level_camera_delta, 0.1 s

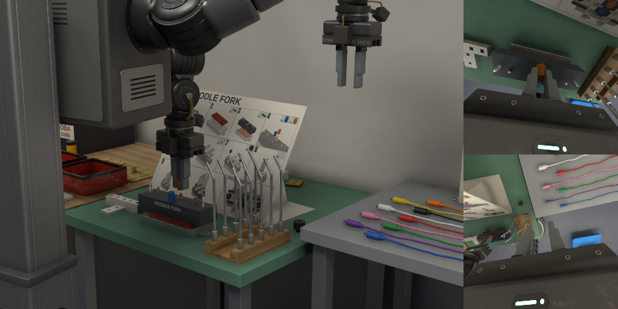R 241 198 1411, 0 100 0, 76 0 -65, 28. L -118 449 1532, 0 100 0, 76 0 -65, 13. Base. Camera 549, 0 24 97, 100 0 0

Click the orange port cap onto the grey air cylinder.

R500500500 L500502500500500500493 B500500500
